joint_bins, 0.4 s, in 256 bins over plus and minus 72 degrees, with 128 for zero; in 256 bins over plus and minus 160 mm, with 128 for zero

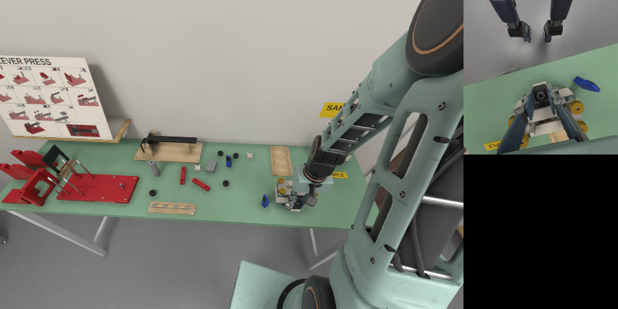R joints -5 24 -1 136 2 20 -11, 356 24 73, 0 0 -100, -22 97 0, 27. Torso joints 430. Base. Camera -7 157 712, 61 18 -77, 29 -96 0

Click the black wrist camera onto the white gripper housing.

129 128 128 129 128 127 127 32 128 128 128 128
